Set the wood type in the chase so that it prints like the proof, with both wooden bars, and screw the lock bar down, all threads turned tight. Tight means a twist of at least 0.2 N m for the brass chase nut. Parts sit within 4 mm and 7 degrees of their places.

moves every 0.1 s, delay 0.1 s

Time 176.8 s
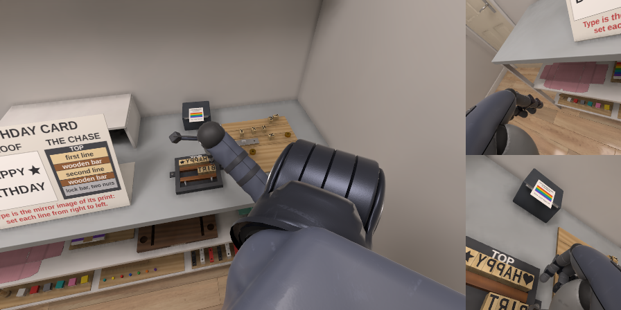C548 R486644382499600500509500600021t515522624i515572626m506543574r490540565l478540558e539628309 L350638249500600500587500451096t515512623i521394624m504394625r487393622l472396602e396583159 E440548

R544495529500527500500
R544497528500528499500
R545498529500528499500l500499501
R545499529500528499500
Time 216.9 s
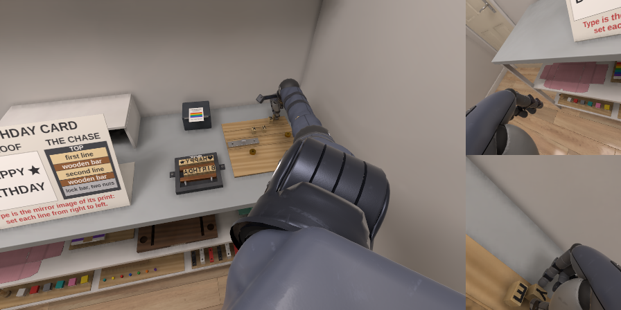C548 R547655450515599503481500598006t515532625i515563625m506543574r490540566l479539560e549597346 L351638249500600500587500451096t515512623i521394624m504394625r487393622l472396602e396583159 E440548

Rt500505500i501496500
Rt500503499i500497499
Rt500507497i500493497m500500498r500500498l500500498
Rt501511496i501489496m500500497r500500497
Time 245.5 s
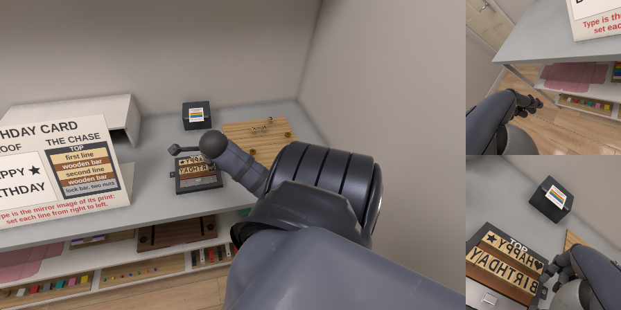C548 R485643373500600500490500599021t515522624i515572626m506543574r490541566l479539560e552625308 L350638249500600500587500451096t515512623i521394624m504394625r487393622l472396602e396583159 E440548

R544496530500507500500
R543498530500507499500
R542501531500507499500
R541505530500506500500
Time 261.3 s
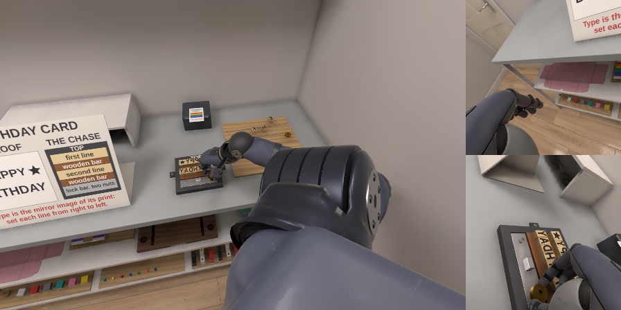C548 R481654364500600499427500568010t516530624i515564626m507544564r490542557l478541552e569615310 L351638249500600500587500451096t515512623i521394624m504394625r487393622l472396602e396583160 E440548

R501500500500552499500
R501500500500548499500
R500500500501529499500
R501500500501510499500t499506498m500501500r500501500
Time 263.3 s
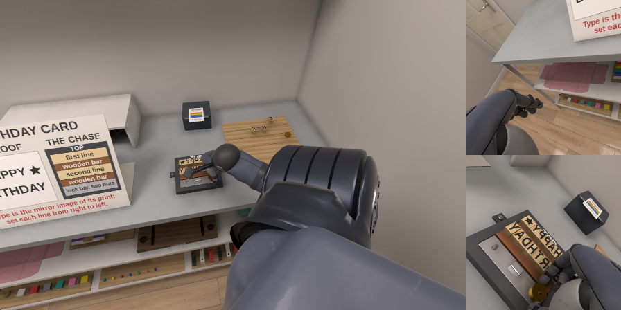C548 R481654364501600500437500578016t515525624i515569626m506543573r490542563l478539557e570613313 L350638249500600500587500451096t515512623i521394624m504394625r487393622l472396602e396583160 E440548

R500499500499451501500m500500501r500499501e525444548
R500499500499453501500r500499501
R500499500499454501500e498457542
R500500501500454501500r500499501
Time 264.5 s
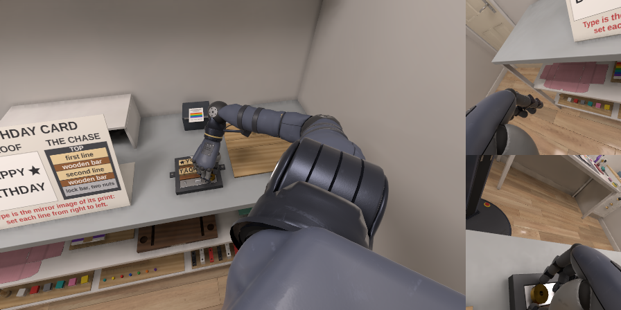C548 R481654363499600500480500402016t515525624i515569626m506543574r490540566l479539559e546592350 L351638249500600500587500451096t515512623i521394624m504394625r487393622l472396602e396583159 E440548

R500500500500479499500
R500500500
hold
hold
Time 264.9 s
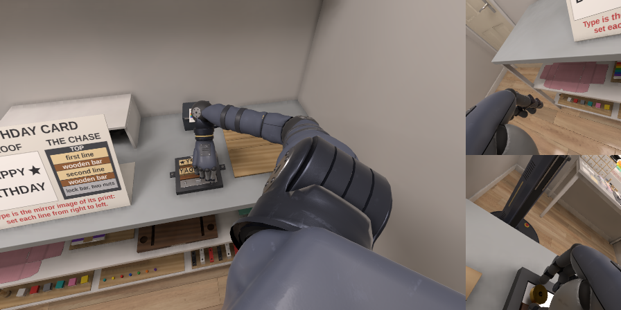C548 R481654364500600500508500400016t515525624i515569626m506543574r490540566l479539559e542593351 L351638249500600500587500451096t515512623i521394624m504394625r487393622l472396602e396583160 E440548

Rt500505500i500494500
hold
Rt500505500i500494500
R500500500t500500499i500498500
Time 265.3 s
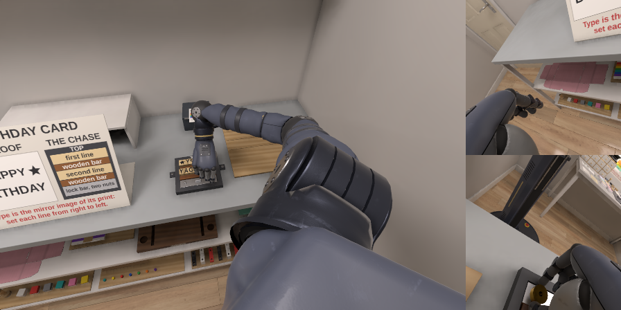C548 R481654364500600500508500400011t515528625i515565626m506543574r490540566l479539559e542593351 L351638249500600500587500451096t515512623i521394624m504394625r487393622l472396602e396583159 E440548

Rt500504499i501494499m500500499
Rt500508498i501491497m500500497r500500497l501500498
R500500500500510500500l501500497
R500500500500531500500t500509498i501491497m500500497r500500497
R500500500500546500500t501509498m500500497r500500497l501500497
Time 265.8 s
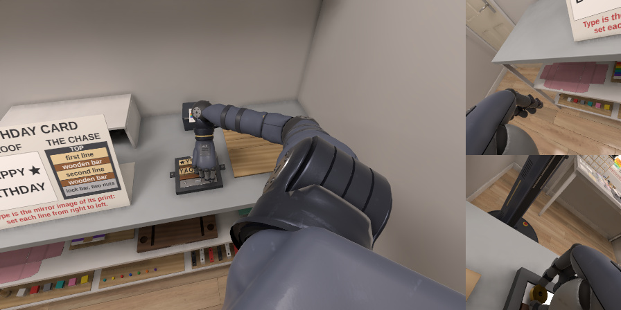C548 R481654363500600500495500400010t515529624i515563625m506543571r490540563l479539557e547592350 L351638249500600500587500451096t515512623i521394624m504394625r487393622l472396602e397583160 E440548

R501500500500551500500m500500497r500500497
R500500500500551500500t502508498m500500497r500500497l500500498
R500500501500551500500e541488483
R500500501500551500500m500500497r500501498l500501498
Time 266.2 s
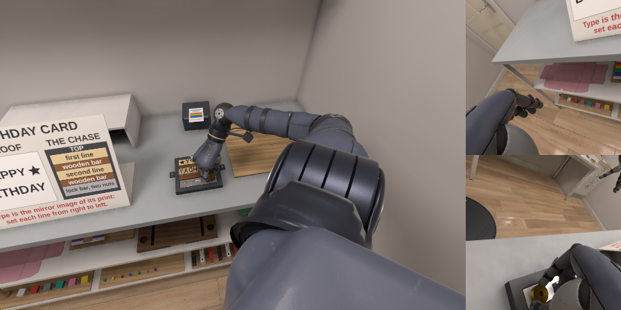C548 R481654363501600500427501432009t514529624i515564625m507544568r490540560l479539554e564587345 L350638249500600500587500451096t515512623i521394624m504394625r487393622l472396602e396583159 E440548

R501500500501549500500
R501500500501547501500e526509472
R500500500500545501500m500501498r499501499l500501499e518537457
R501500500500545500500e508547453
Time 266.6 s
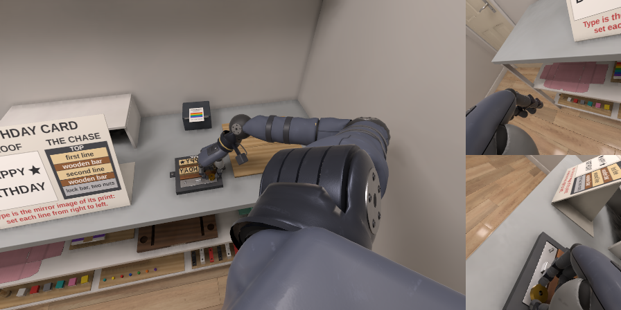C548 R481654363500600500400500499009t515530624i515564625m507544565r490541558l479540553e576592332 L351638249500600500587500451096t515512623i521394624m504394625r487393622l472396602e396583159 E440548

R501500500501548499500
R501500501501551499500r500501499l500501499e484552451
R501500501500552500500
R501500501500552500500
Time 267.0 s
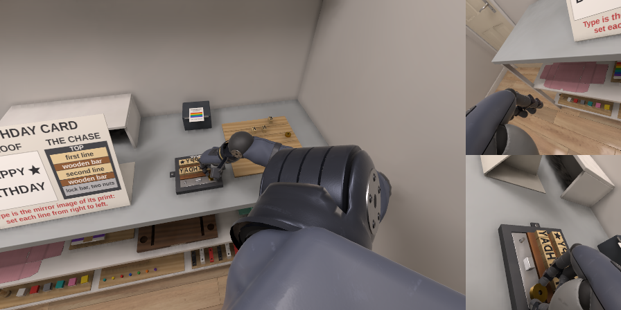C548 R481654363500600500420500559009t516530624i515565625m507545564r490542557l479541552e574608316 L351638249500600500587500451096t515512623i521394624m504394625r487393622l472396602e396583159 E440548

R501500501501551499500
R501500500501549498500
R500499500500532499500
R501499500500511499500
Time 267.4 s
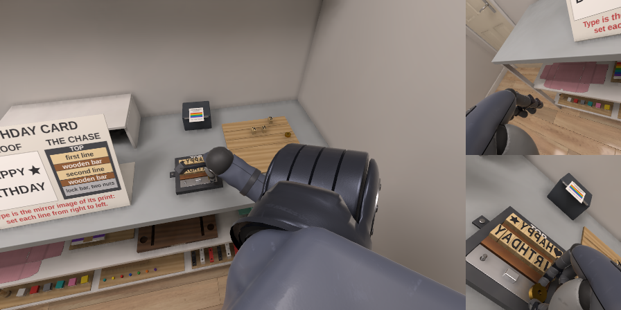C548 R481654363499600500491500600010t516530624i515565625m507545564r490542557l478541551e550629298 L351638249500600500587500451096t515512623i521394624m504394625r487393622l472396602e397583160 E440548

hold
hold
Rt499506499i501492498
Rt499502500i500497500
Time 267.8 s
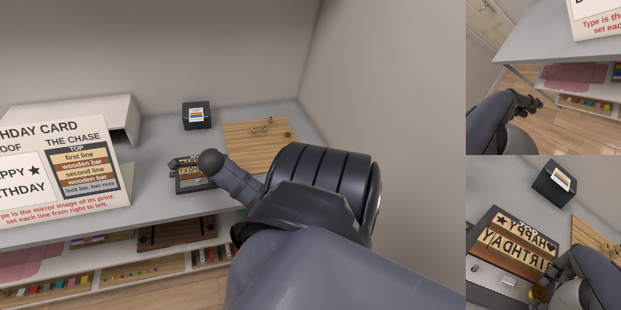C548 R481654363500600500495500600010t516530624i515564625m507545563r490542557l478541551e549629298 L351638249500600500587500451096t515512623i521394624m504394625r487393622l472396602e396583159 E440548

Rt500499500i500501500
R501500500t500498500i500502500
Rt500497500i500503500
Ri500502500
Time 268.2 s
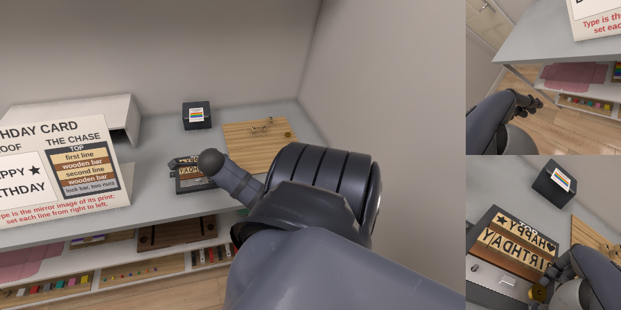C548 R481654364500600500495500600013t516528624i515566626m507545563r490542557l478541551e549629298 L351638249500600500587500451096t515512623i521394624m504394625r487393622l472396602e396583160 E440548

Rm500500502r500499502l500499501
Rt499499500m500499506
R500500500500498500500m500499507r500498506l500498505
R500500500500480500500r500499505
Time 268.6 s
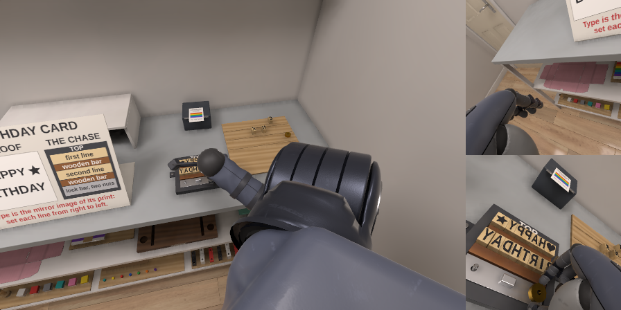C548 R481654363500600500494500600015t516526624i515568626m507544568r490541559l478540552e549629298 L351638249500600500587500451096t515512623i521394624m504394625r487393622l472396602e396583159 E440548

R500500500500460500500m499501503
R501500500500451500500m499500502r500500502l501500502e555462532
R501500500500448501500m500500502r500500502
R500500500499448501500m500500502r500500502l501500502
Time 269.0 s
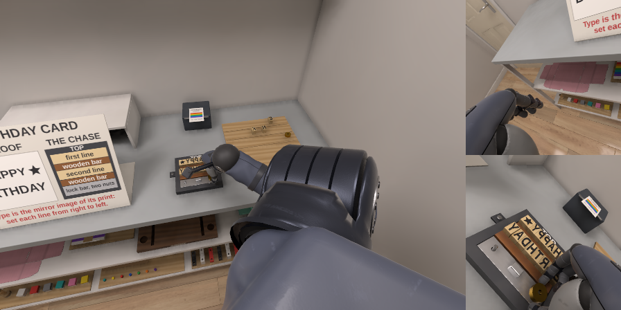C548 R481654364501600500447500585015t515526624i515568626m506544571r490540563l478539557e565619307 L350638249500600500587500451096t515512623i521394624m504394625r487393622l472396602e396583160 E440548

R500500500499449501500e527442551
R500499500499451501500
R500499500499454501500l500500501e499457542
R500499501500455501500
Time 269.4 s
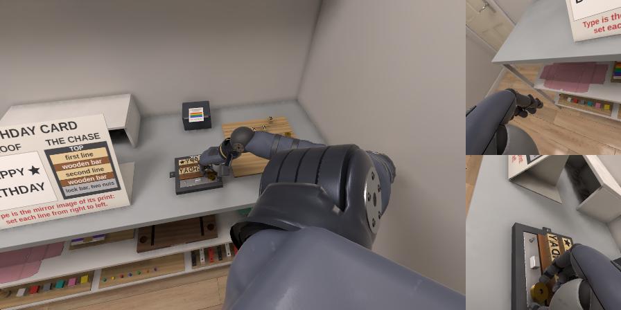C548 R481654363501600500401501515016t515526624i515569626m506544573r490541565l479539559e576591332 L351638249500600500587500451096t515512623i521394624m504394625r487393622l472396602e396583159 E440548

R499499501500454501500
R499499501499452501500m500500501r500500501e472498525
R500499501499450501500
R500499500499449501500
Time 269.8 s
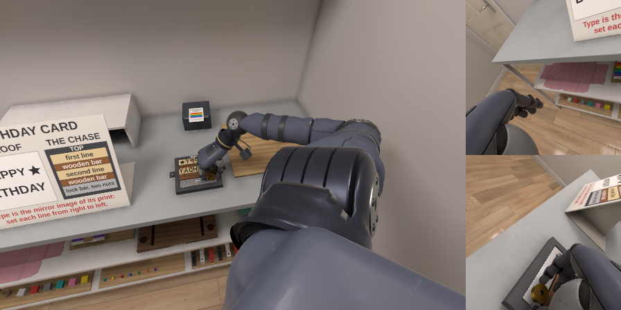C548 R481654363500600501416501446015t515526624i515569626m506543574r490540566l479539559e564588344 L351638249500600500587500451096t515512623i521394624m504394625r487393622l472396602e396583159 E440548

R500499500500449500500
R500499500500449500500
R500499500500449500500
R499499501500458499500
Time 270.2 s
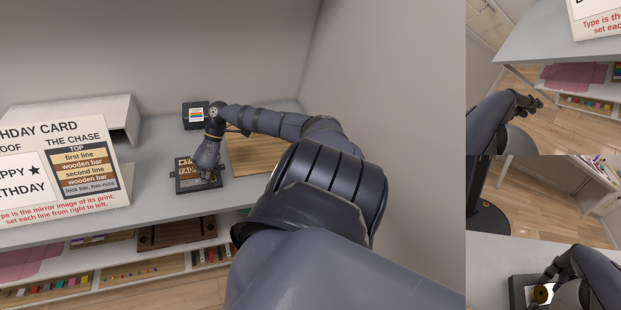C548 R481654363499600500478500402015t515526624i515569626m506543574r490540566l479539559e547592350 L351638249500600500587500451096t515512623i521394624m504394625r487393622l472396602e396583159 E440548

R499499501500479499500
R500500500500494499500
hold
hold
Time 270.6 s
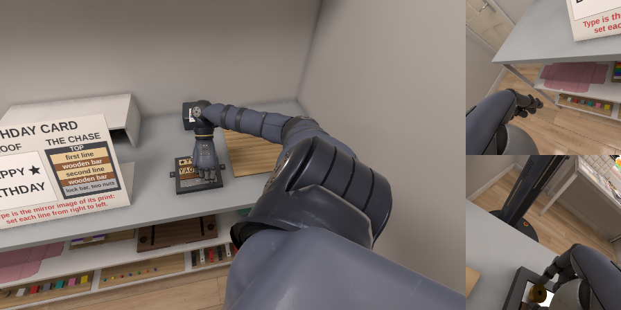C548 R481654364500600500508500400015t515526624i515569626m506543574r490540566l479539559e542593351 L351638249500600500587500451096t515512623i521394624m504394625r487393622l472396602e396583159 E440548

Rt500505500i500494500
R500500499
Rt500505500i501493500
Rt500502499i500497499
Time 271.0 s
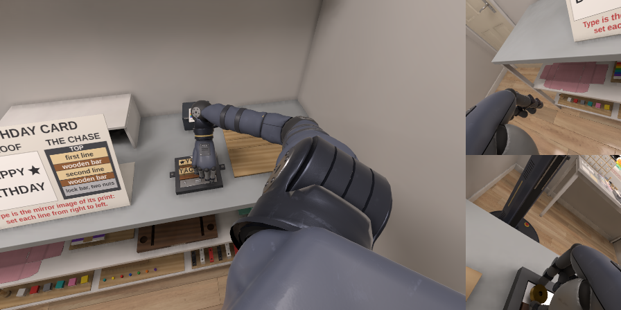C548 R481654363500600500507500400011t515528625i515564626m506543574r490540566l479539559e542593351 L351638249500600500587500451096t515512623i521394624m504394625r487393622l472396602e396583159 E440548

R501500500t500506498i501493498m500500499r500500498l500500499
Rt501509497i501491497m500500497r500500497l501500497
Rt501509498r500500497
Rm500500497r500500497l501501497
R501499500500510500500m500500497r500500497
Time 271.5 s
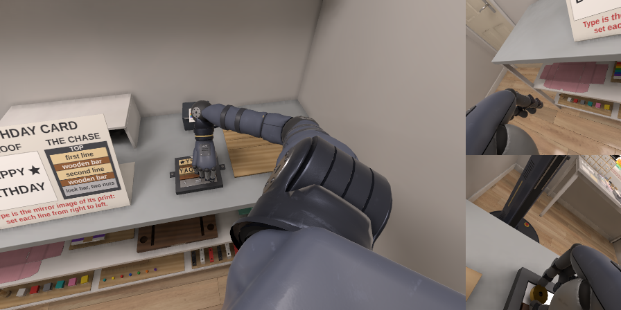C548 R481654363500600500507500400010t515529624i515563626m506544571r490540563l479539557e542593351 L351638249500600500587500451096t515512623i521394624m504394625r487393622l472396602e396583159 E440548

R501500500500531500500m500500497r500500497l500500498
R501500500500546500500m500500497r500500497l500500498
R501499500500551500500
R501500500500551500500t503508498m500500497r500501498l500501498
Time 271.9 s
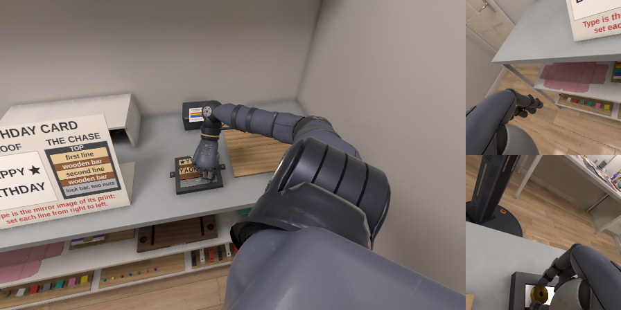C548 R481654363501600500458500409010t514529624i515564626m506544568r490540559l479540554e556590348 L351638249500600500587500451096t515512623i521394624m504394625r487393622l472396602e396583159 E440548

R501500500500551501500
R501499501500551501500e538489480
R501500501500549500500m500501498r499501499l500501499
R500500500501547500500e526509472
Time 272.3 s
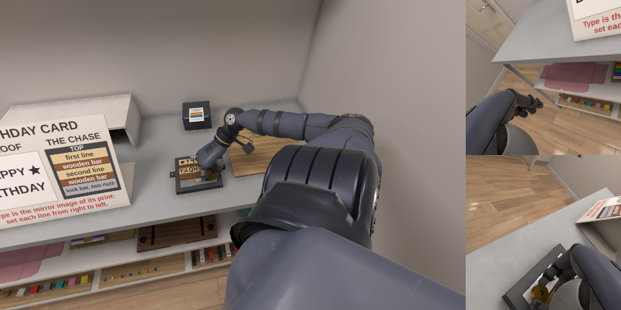C548 R481654363501600499407500464009t515530624i515565626m506544565r490541558l479541552e572585340 L351638249500600500587500451096t515512623i521394624m504394625r487393622l472396602e397583160 E440548

R501499500501546500500e518535458
R501499500500546500500e509546452
R501500500501548500500
R501500501501550500500t501505499r500501499e485552450
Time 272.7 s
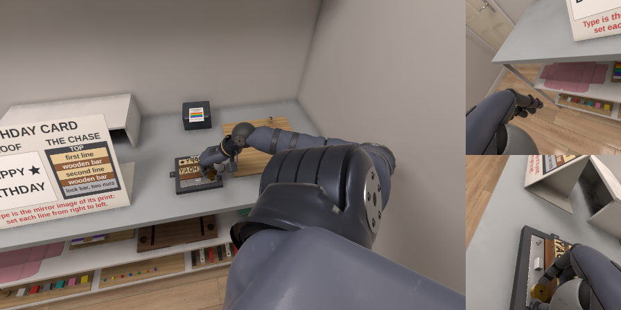C548 R481654363500600499406501533009t515531624i515566626m507545564r490542557l478541552e576602321 L351638249500600500587500451096t515512623i521394624m504394625r487393622l472396602e396583159 E440548

R502500501501552500500
R502500501501552499500
R501500501500552499500
R501500500500549499500
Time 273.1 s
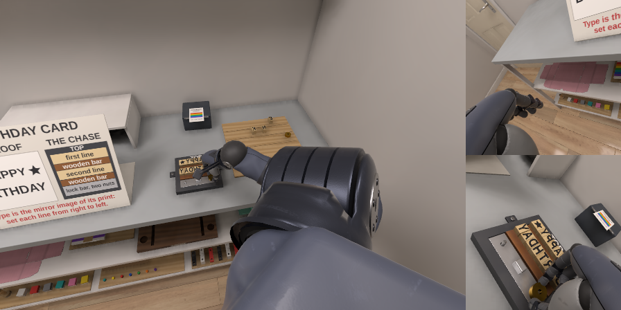C548 R481654364499600500456500590010t517530624i515565626m507545564r490543557l478541551e559624302 L351638249500600500587500451096t515512623i521394624m504394625r487393622l472396602e397583160 E440548

R501500499500531499500
R501500500500511499500
hold
hold
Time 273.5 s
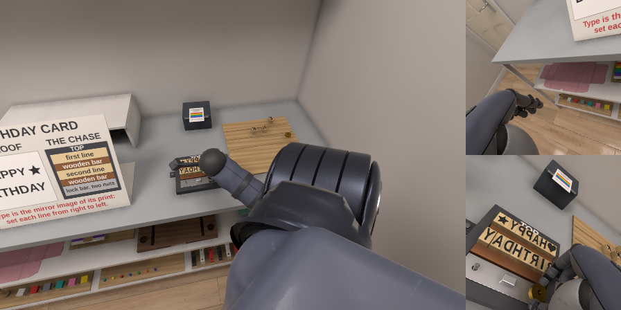C548 R481654363499600500494500600010t517529624i515564626m507545564r490543557l478541551e549629297 L351638249500600500587500451096t515512623i521394624m504394625r487393622l472396602e397583159 E440548

Rt499506499i501492498
Rt499502499i500497499
Rt500499500i500501500
Rt500498500i500502500
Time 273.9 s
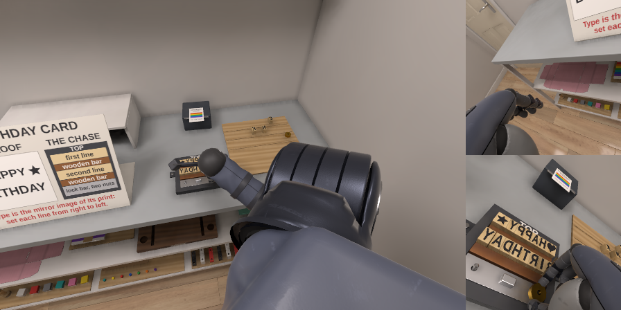C548 R481654364500600500494500600011t517529624i515565626m507545564r490543557l478541551e549629298 L351638249500600500587500451096t515512623i521394624m504394625r487393622l472396602e397583159 E440548

Rt500497500i500503500
R500500500500500500500t500497500i500503500
Rt500498500
Rm500500502r500499501l500499501
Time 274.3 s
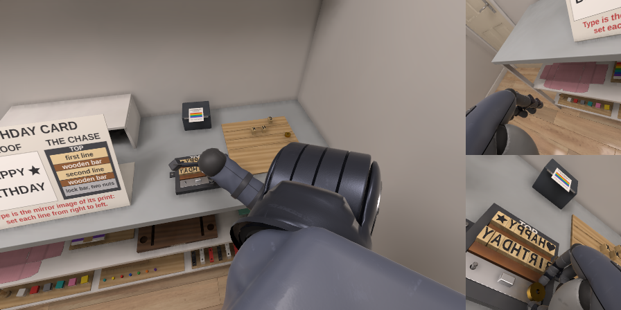C548 R481654364500600500494500600016t517526624i515568626m507545564r490543557l478541551e549629298 L350638249500600500587500451096t515512623i521394624m504394625r487393622l472396602e396583159 E440548

R500500499500497500500i500501500
R500500500500480500500l500500501
R501500500500460500500e547474522
R501500500500451500500
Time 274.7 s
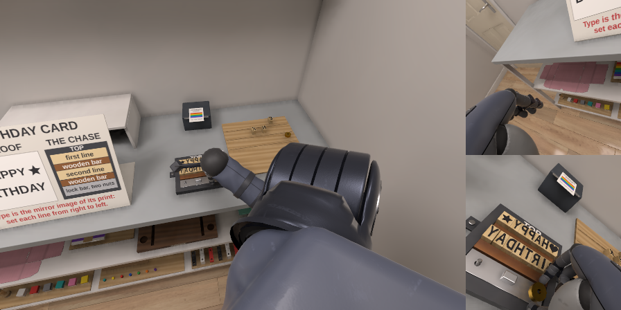C548 R481654364500600500481500598017t517525624i515569626m507545565r490542558l478541552e554627299 L351638249500600500587500451096t515512623i521394624m504394625r487393622l472396602e397583160 E440548

R501500500500449501500
R500500500499449501500
R499500500499449501500
R499499500500451501500
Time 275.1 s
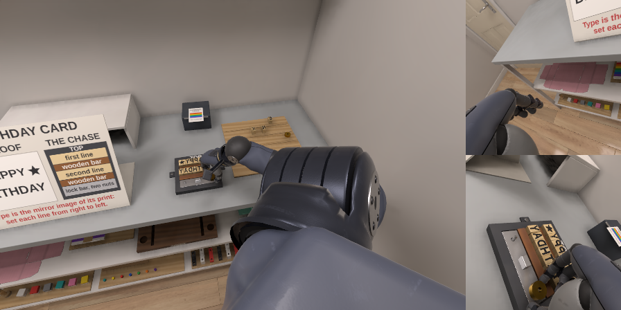C548 R481654363501600500413501549017t517525624i515570626m507545565r490542558l478541553e576601323 L350638249500600500587500451096t515512623i521394624m504394625r487393622l472396602e396583159 E440548

R500499501500454501500e499457542
R500500501499455501500
R500499501499455501500
R500499501499453501500t499500500i500499500m500499503r500500503l500500502
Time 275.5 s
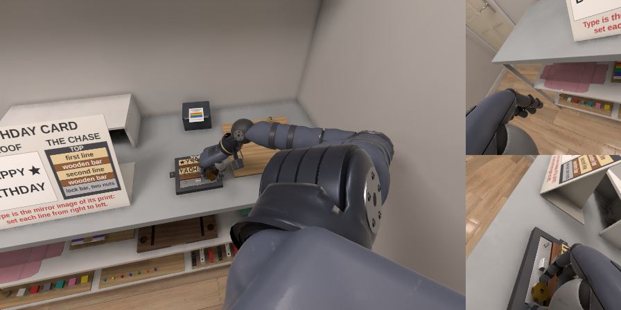C548 R481655363501600500402501481017t517525624i515570626m506545565r490542558l478541553e572587339 L350638249500600500587500451096t515512623i521394624m504394625r487393622l472396602e396583159 E440548

R499499500499450501500m500499505
R499499501500449501500m500500502r500500503
R500499501500449501500t499500500m500500502r500500503l500500502
R500499500500449500500m500500502l501498503
